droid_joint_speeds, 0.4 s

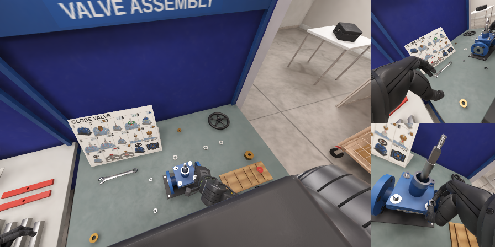R joints -25 30 -39 126 -27 -66 79, 282 -124 135, 7 19 -98, 94 -34 0, 6, tips 15 25 90, 15 51 92, 5 37 57, -8 35 50, -18 34 45. L joints -54 36 51 106 107 -71 -52, 224 444 260, 0 -40 -92, -93 34 -14, 47, tips 13 -10 104, 20 -69 105, 5 -69 105, -8 -34 55, -18 -33 50. Torso joints 941. Base. Head -18 53. Camera 120 -22 803, 57 -19 -80, -31 -95 0

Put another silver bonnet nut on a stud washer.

[0.00, -0.01, 0.00, -0.03, -0.01, 0.03, 0.01, 1.00, 0.000, 0.000, 0.000, 0.000, 0.000, 0.000, 0.000, 0.000, 0.000, 0.000, 0.000, 0.000, 0.000, 0.000, 0.000, 0.00, 0.00, 0.00, 0.00, 0.00, 0.00, 0.00, 0.43, 0.000, 0.000, 0.000, 0.000, 0.000, 0.000, 0.000, 0.000, 0.000, 0.000, 0.000, 0.000, 0.000, 0.000, 0.000, 0.000, 0.000, 0.000, 0.000, 0.00, 0.00]
